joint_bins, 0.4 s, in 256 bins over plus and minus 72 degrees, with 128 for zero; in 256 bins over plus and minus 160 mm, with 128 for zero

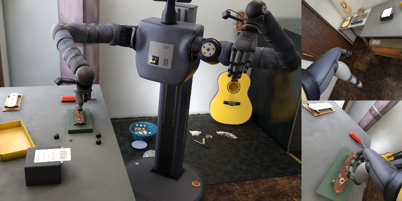R joints 100 29 -113 92 109 -107 -164, 465 -207 60, 0 0 -100, -73 -69 0, 2, tips 18 34 107, 18 56 108, 6 45 62, -10 42 56, -22 42 51. L joints 22 92 26 118 97 -99 29, 374 410 346, 0 0 -100, -100 0 0, 96, tips 15 12 123, 21 -106 124, 4 -106 125, -13 -107 122, -28 -104 102. Torso joints 588. Camera 1607 669 740, -83 -39 -40, -45 89 6

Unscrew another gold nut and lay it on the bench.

126 126 132 116 138 126 141 0 128 128 128 128 128 128 128 128 128 128 128 128 128 128 128 128 128 128 128 128 128 128 255 128 128 128 128 128 128 128 128 128 128 128 128 128 128 128 128
